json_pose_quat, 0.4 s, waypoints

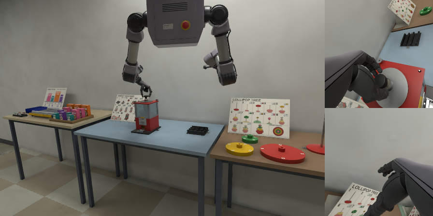R 480 -353 434, 5 -38 -92, 70 -64 30, 96, tips 15 -12 123, 26 105 124, 5 106 125, -16 106 122, -40 102 103. L 522 303 306, -1 1 -100, -51 86 2, 42, tips 15 -18 124, 23 -76 126, 5 -75 125, -12 -41 60, -27 -39 54. Base. Camera -1117 -57 524, 97 13 -20, 13 -99 -4
{"right": {"position": [0.480, -0.353, 0.434], "rotation": [0.190, 0.905, 0.376, -0.053], "gripper": 0.096, "thumb": [0.015, -0.012, 0.123], "index": [0.026, 0.105, 0.124], "middle": [0.005, 0.106, 0.125], "ring": [-0.016, 0.106, 0.122], "little": [-0.040, 0.102, 0.103]}, "left": {"position": [0.522, 0.303, 0.306], "rotation": [0.003, 0.264, -0.965, -0.008], "gripper": 0.042, "thumb": [0.015, -0.018, 0.124], "index": [0.023, -0.076, 0.126], "middle": [0.005, -0.075, 0.125], "ring": [-0.012, -0.041, 0.060], "little": [-0.027, -0.039, 0.054]}, "base": [0.000, 0.000, 0.000]}

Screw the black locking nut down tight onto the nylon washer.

{"right": {"position": [0.480, -0.354, 0.434], "rotation": [0.191, 0.905, 0.376, -0.053]}, "left": {"position": [0.523, 0.302, 0.306], "rotation": [-0.002, 0.660, -0.751, -0.003], "index": [0.023, -0.075, 0.126], "ring": [-0.012, -0.040, 0.065], "little": [-0.027, -0.038, 0.060]}}
